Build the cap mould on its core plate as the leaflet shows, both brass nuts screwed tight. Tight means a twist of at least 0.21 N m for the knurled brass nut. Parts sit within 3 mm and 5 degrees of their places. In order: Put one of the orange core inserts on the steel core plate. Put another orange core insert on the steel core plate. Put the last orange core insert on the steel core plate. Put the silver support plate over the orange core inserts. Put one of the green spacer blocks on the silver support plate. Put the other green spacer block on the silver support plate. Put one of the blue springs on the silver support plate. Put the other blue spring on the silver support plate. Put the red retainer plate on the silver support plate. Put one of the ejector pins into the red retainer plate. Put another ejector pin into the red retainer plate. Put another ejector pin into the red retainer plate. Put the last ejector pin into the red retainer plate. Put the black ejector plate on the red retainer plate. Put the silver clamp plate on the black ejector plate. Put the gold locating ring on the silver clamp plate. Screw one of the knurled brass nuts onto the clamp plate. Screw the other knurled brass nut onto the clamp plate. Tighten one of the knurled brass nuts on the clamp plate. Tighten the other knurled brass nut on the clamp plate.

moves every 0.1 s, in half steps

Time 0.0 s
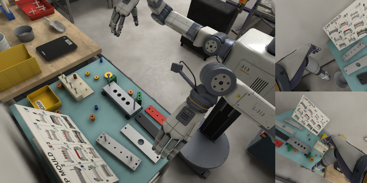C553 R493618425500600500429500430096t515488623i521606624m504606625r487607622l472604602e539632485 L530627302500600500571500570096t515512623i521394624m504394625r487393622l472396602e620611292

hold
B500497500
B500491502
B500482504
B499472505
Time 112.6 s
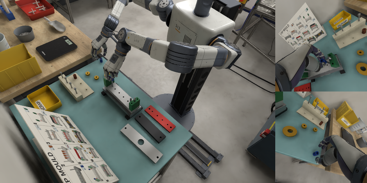C553 R448700470499600500419500442040t515519624i524574626m506575625r490540566l479539559e490642564 L474677405500600500564500577009t515466624i524444625m506441625r490457556l478458551e542604364

L500500500
hold
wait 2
L500504500501500506500
L500506500502500510500
L500508500
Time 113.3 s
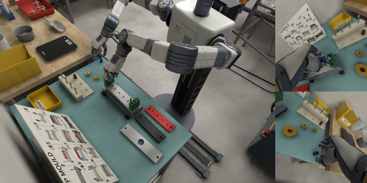C553 R448700470499600500419500442040t515519624i524574626m506575625r490540566l479539559e490642564 L474678405496600501564502577009t515466624i524444625m506441625r490457556l478458551e542604363

L500508500
L500508500
L500508500
hold
L500502500
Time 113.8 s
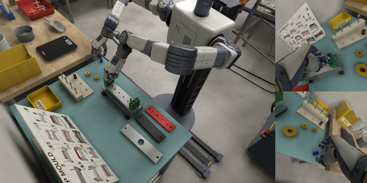C553 R448700470499600500419500442040t515519624i524574626m506575625r490540566l479539559e490642564 L474679405496600501564502577009t515466624i524444625m506441625r490457556l478458551e542605363

hold
hold
L500508500
L500516500
L500526500
L500530500
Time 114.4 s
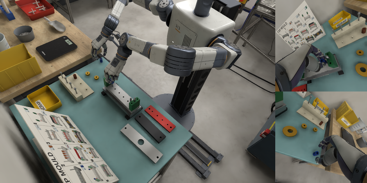C553 R448700470499600500419500442040t515519624i524574626m506575625r490540566l479539559e490642564 L474683405496600501564502577009t515466624i524444625m506441625r490457556l478458551e541607363

L500532500
L500532500e491512506
L500528500
L500522500
L500516500
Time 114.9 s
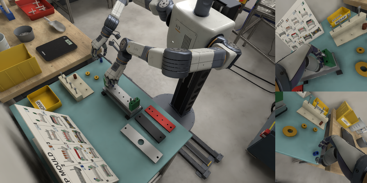C553 R448700470499600500419500442040t515519624i524574626m506575625r490540566l479539559e490642564 L474690405496600501564502577009t515466624i524444625m506441625r490457556l478458551e539610364

L500512500
L500508500
hold
hold
R500510500t500505500i500493500m500495500 Lt501492497i499505498m500502499
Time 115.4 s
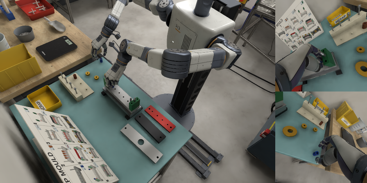C553 R448700470499600500419500442040t515519624i524574626m506575625r490540566l479539559e490642564 L474691405496600501564502577009t515466624i524444625m506441624r490457556l478458551e539611364

R500522500 Lt500497500i500502500m500501500
R500526500500500498500t500505500i500493500m500495500 Lt500501500i500499500m500499500
R500522500t500504500i500493500m500495500 Lt500503500i500497500m500497500
R498516498t500504500i500493500m500495500 Lt500505500i500495500m500495500
R500514500t500504500i500493500m500495500 Lt500509500i500487500m500490500r500502503l500501504
